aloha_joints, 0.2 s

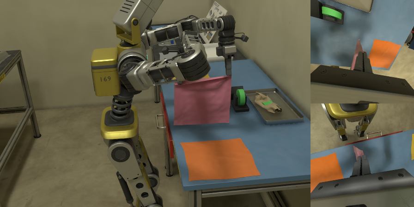R joints 118 46 -94 134 127 -72 84, 243 -73 1122, -18 30 -94, 1 95 30, 2. L joints 100 3 -79 74 96 -96 -107, 456 -68 1138, 5 -14 -99, 0 -99 14, 2. Torso joints 460. Base. Camera 67 -1479 1713, 4 90 -44, 100 -7 -6
[1.753, 0.059, -1.374, 1.291, 1.683, -1.672, -1.872, 0.01, 2.058, 0.799, -1.633, 2.334, 2.218, -1.254, 1.462, 0.02, 0.460, 0.000, 0.000, 0.000]

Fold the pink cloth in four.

[1.719, 0.089, -1.388, 1.338, 1.660, -1.647, -1.863, 0.00, 2.041, 0.758, -1.671, 2.346, 2.164, -1.213, 1.493, 0.00, 0.460, 0.000, 0.000, 0.000]
